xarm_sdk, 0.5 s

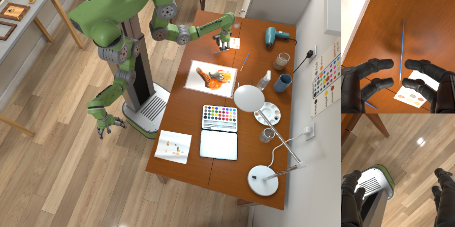R 190 -456 139, 10 -4 -99, -42 -91 -1, 126, tips 18 -74 147, 18 74 147, -18 74 147, -18 -74 147. L 330 515 62, 1 0 -100, -83 56 -1, 16, tips 18 17 130, 18 -15 130, -18 -15 130, -18 15 131. Base. Camera 769 -569 1352, -28 31 -91, 78 63 -3
right.set_servo_cartesian([189.6, -456.3, 139.3, -179.5, -6.3, -24.8])
right.set_gripper_position(850)
right.move_thumb(18.4, -73.8, 146.7)
right.move_index(18.4, 73.6, 146.7)
right.move_middle(-18.4, 73.6, 146.7)
right.move_ring(-18.4, -73.6, 146.7)
left.set_servo_cartesian([330.1, 514.9, 62.3, -179.4, 0.5, -123.7])
left.set_gripper_position(109)
left.move_thumb(18.4, 17.3, 130.3)
left.move_index(18.4, -14.9, 130.4)
left.move_middle(-18.4, -14.9, 130.3)
left.move_ring(-18.4, 15.0, 130.5)
base.move(0.0, 0.0, 0.0)

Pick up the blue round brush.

right.set_servo_cartesian([189.7, -456.7, 139.2, -179.5, -6.3, -24.8])
left.set_servo_cartesian([323.5, 518.5, 48.0, -179.7, -0.1, -124.8])
left.move_thumb(18.4, 17.0, 130.8)
left.move_index(18.4, -16.3, 130.3)
left.move_middle(-18.4, -16.3, 130.2)
left.move_ring(-18.4, 16.1, 129.9)
